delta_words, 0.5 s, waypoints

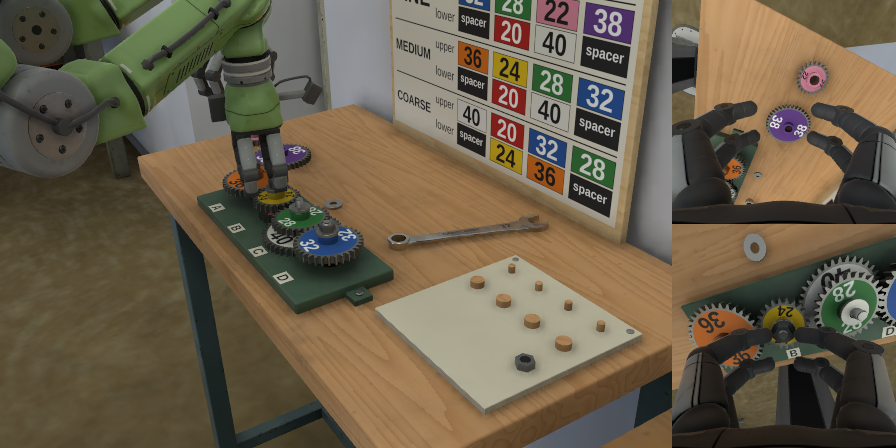R -126 405 878, 0 100 0, 25 0 -97, 21, tips 18 -19 131, 18 18 131, -18 18 130, -18 -18 130. L -185 360 1155, 0 100 0, 65 0 76, 55, tips 18 35 135, 18 -36 135, -18 -35 135, -18 35 135. Base. Camera 466, -3 47 88, 100 7 0

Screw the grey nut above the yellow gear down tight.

R right 4 near 8 ccw 30 close 1t500500500i500500500m500500500r500500500 L right 0 tipaway 0 open 1t500500500i500500501m500500500r500500500
